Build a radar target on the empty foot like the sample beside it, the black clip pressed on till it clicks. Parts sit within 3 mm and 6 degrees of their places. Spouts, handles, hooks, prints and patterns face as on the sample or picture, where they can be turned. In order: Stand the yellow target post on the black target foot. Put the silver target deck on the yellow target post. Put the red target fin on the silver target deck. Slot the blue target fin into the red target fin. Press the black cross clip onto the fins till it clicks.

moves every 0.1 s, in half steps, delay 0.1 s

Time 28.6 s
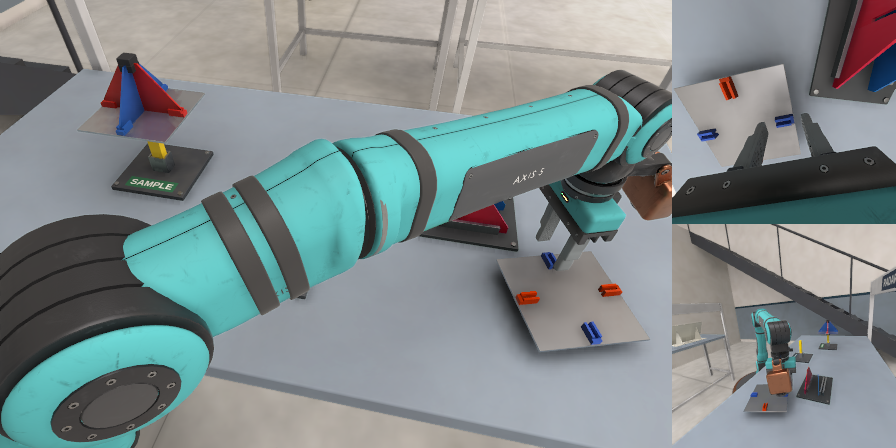C546 R585631356501600500488500599047

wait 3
R499496499
hold
R497494500
hold
hold
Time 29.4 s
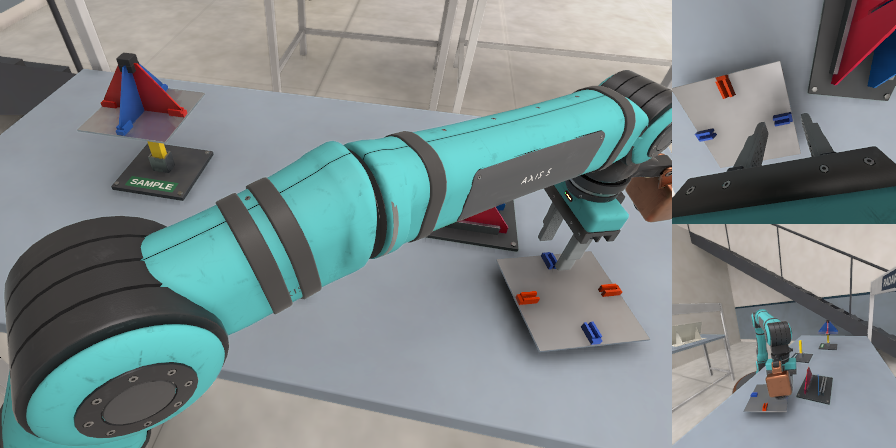C546 R585631357500600500489500599047

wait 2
R499502496
R499506496
R499510496
R497510497
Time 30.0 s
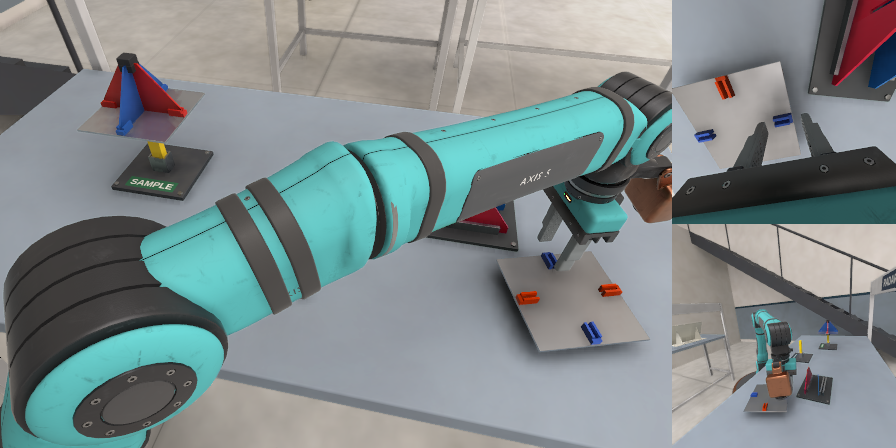C546 R585632357500600500489500599047

R497512497
R499512496
R500512497
R500510497
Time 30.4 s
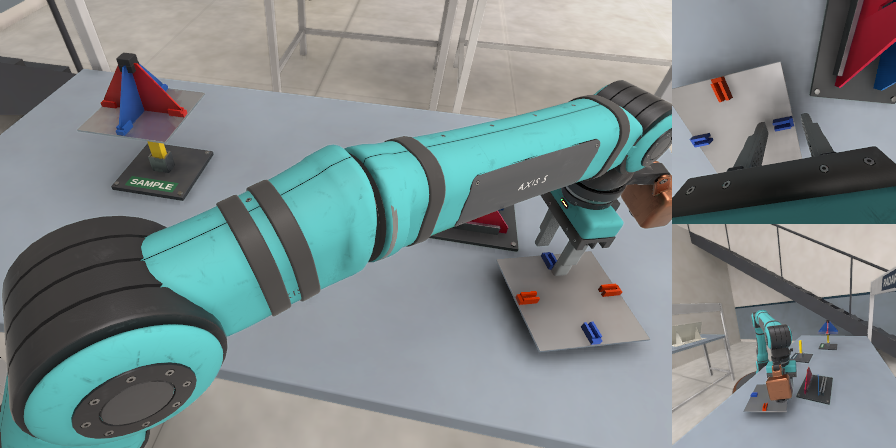C546 R585634356500600500489500599047

hold
R497502497
hold
R497498497500500500460
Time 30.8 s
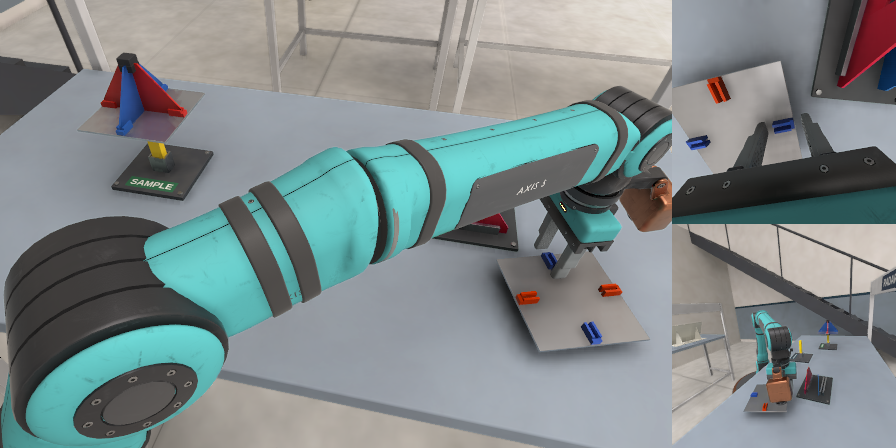C546 R585636356500600500489500599047

R499496499500500500460
R499496499501500501461
hold
hold
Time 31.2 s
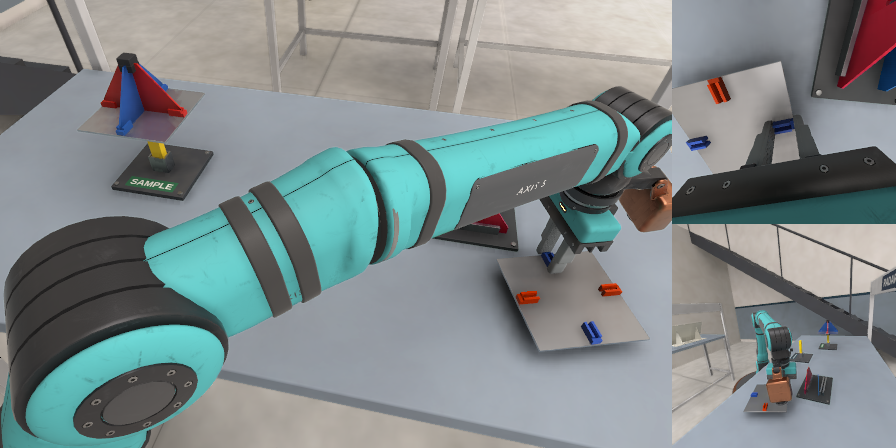C546 R585635356500600500489500599028

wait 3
R499488499
R497480497500502500500
R489472499499504499500
R473468503499508496500
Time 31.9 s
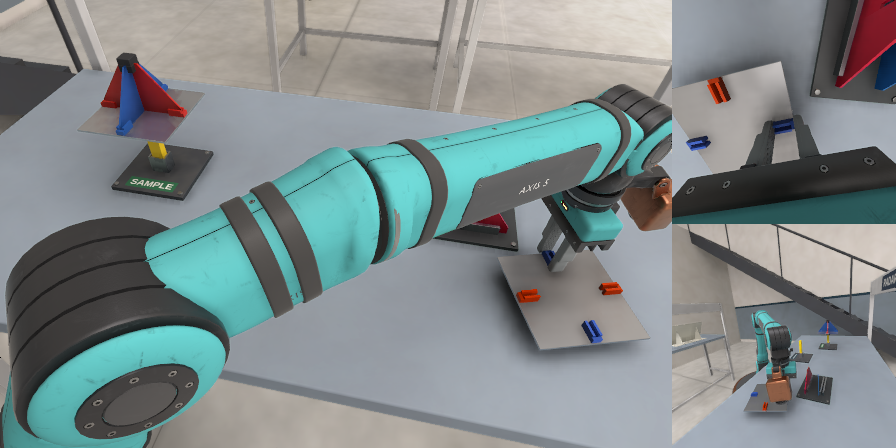C546 R585634356499600501490499599028

R449462512499510496500
R424458518500512494500
R403452524499512493500
R390446525499512493500
